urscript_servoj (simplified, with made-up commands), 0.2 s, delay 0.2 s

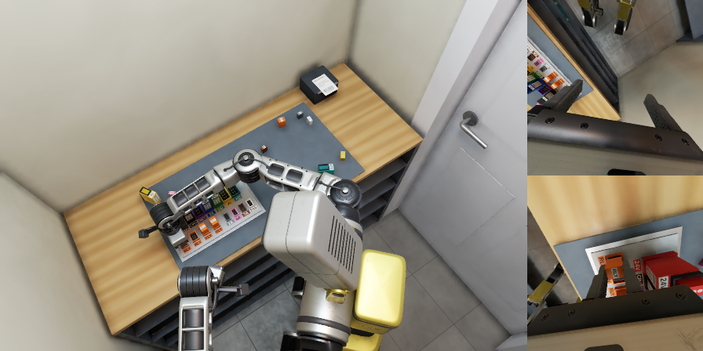R joints 87 15 -92 63 -92 86 2, 551 -79 69, 1 0 -100, 72 -69 0, 27. L joints 135 39 -96 111 -49 98 -106, 318 126 328, 0 0 -100, 0 100 0, 110. Torso joints 416. Base. Camera 97 259 1301, 17 -45 -88, -97 -24 -6
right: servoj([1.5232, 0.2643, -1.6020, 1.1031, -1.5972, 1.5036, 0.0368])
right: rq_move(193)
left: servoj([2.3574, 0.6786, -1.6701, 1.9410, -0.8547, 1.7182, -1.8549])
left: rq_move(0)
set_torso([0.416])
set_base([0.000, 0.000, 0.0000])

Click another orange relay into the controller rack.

right: servoj([1.4672, 0.2426, -1.6224, 1.0535, -1.6219, 1.4506, 0.0126])
right: rq_move(214)
left: servoj([2.3494, 0.6744, -1.6749, 1.9282, -0.8609, 1.7193, -1.8650])
